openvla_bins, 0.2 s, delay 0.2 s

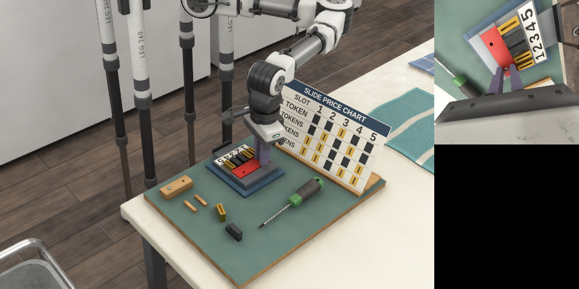R 106 31 1316, 0 77 63, -42 -57 70, 16. Camera 915, 0 -78 -63

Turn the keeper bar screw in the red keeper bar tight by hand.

128 128 128 128 58 69 36
